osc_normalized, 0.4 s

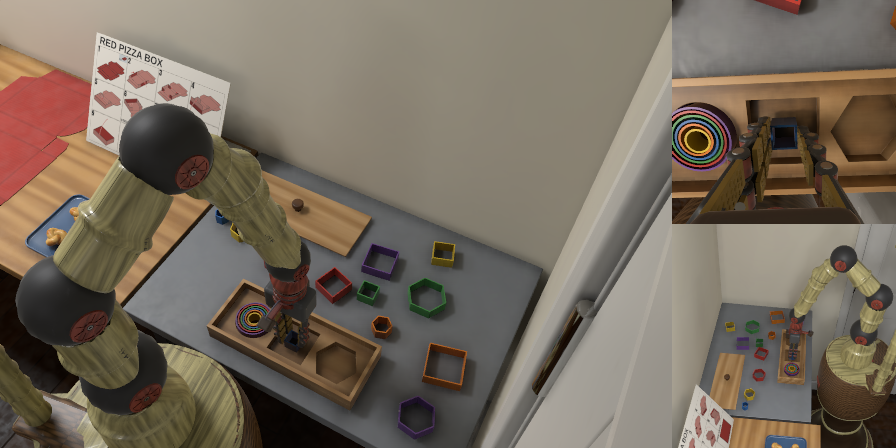R 329 -143 47, 0 1 -100, -16 -99 -1, 29. Base. Camera -272 -452 1253, 59 21 -78, 34 -94 0

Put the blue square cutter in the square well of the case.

[0.000, 0.000, 0.000, 0.000, 0.000, 0.000, 0.33, 0.000, 0.000, 0.000]
